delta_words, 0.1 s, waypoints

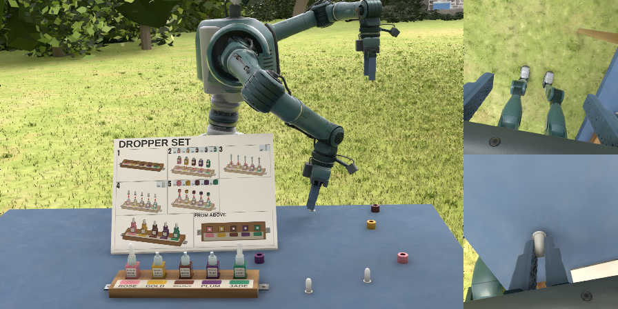R 199 572 1601, -26 97 1, -9 -1 -100, 10. L 443 262 1974, 0 100 0, -8 0 -100, 110. Base. Camera 612, -1 25 97, 100 4 0

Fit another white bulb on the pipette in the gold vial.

R left 9 up 41 near 55 tipaway 0 close 10 L right 0 B500500500
